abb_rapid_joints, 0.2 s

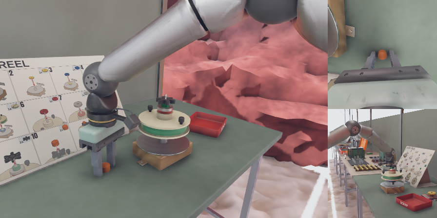R joints -7 56 16 71 -16 55 6, 661 184 12, 0 0 -100, -34 94 0, 40. Torso joints 478. Camera 243 425 333, 64 -69 -32, -72 -69 6
MoveAbsJ [-7.4,56.2,16.3,70.7,-16.5,55.4,6.4], vmax, fine, tool0;
g_MoveTo 39.7;
Set_torso [478.3];

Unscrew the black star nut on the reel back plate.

MoveAbsJ [-7.3,55.1,16.5,70.6,-16.2,56.6,6.3], vmax, fine, tool0;
